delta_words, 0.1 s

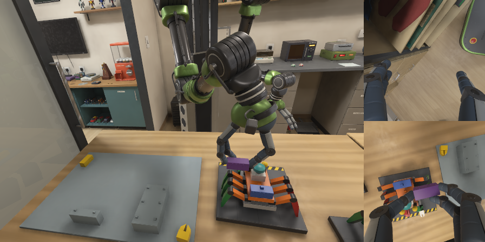R 116 296 325, -19 97 -12, -94 -14 31, 34, tips 0 -25 143, 12 34 147, -12 16 144. L 474 514 803, 19 91 -37, -40 42 81, 126, tips 0 75 145, 12 -74 147, -12 -74 147. Base. Camera 1312, -4 48 87, 100 8 0

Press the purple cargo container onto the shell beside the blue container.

R right 57 down 12 near 1 ccw 1 tipright 1 close 15t500530487i500461484m500495499 L right 0 tipaway 0 B500500500
